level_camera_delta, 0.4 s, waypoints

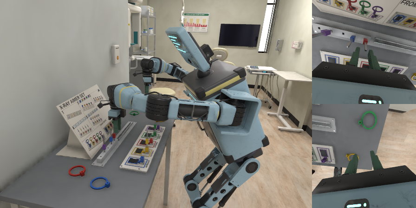R -55 431 1447, 0 100 0, -13 -1 99, 37. L -192 506 1012, 0 100 0, 22 0 98, 26. Base. Camera 605, 1 33 94, 100 -3 0

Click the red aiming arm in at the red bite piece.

R500500501500499500500 L481510503500500500500 B500500500
